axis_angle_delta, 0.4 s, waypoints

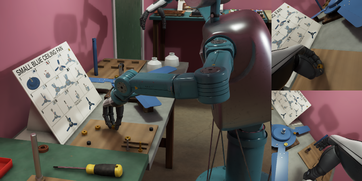R 468 -230 272, 0 0 -100, 97 26 0, 86, tips 15 -4 124, 21 97 125, 4 98 125. L 501 388 32, 0 0 -100, -81 58 0, 12, tips 16 -33 124, 24 -61 125, 7 -59 126. Base. Camera 146 1512 616, 22 -91 -36, -97 -23 -2

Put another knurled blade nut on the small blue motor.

right position: 0.0 0.0 0.0; gripper: 8.7; thumb: 0.0 0.0 0.0; index: 0.0 -0.1 0.0; middle: 0.0 0.0 0.0
left position: 0.0 0.0 1.7; gripper: 0.0; thumb: 0.1 -1.2 -0.4; index: -0.1 0.6 -0.2; middle: 0.0 0.6 -0.3
base: 0.0 0.0 0.0
